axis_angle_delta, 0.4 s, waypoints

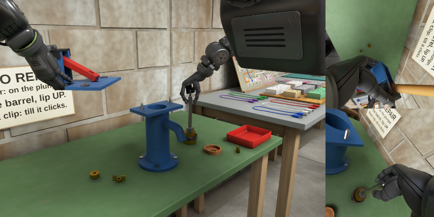R 539 -140 179, -3 -1 -100, 83 56 -3, 20, tips 13 23 104, 20 55 105, 5 56 106, -8 33 52, -19 34 45. L 517 334 349, 75 -66 -7, 12 3 99, 81, tips 13 10 103, 19 -95 102, 4 -94 105, -9 -96 100, -24 -82 89. Base. Camera -193 462 414, 81 -52 -27, -55 -84 -2

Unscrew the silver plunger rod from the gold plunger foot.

right position: 0.4 -0.2 0.3; rotation: 0.00 -0.05 -1.00 40.8; gripper: 1.3; thumb: 0.0 0.5 0.0; index: 0.0 -0.5 0.0; middle: 0.0 0.0 0.0; ring: 0.0 0.1 0.3; little: 0.1 -0.1 0.5
left position: -0.1 -0.1 0.3; rotation: -0.89 0.45 0.02 1.3; gripper: 7.7; thumb: 0.3 -4.3 0.0; index: -0.3 4.7 0.4; middle: 0.0 3.2 0.0; ring: 0.0 2.3 0.5
base: 0.0 0.0 0.0
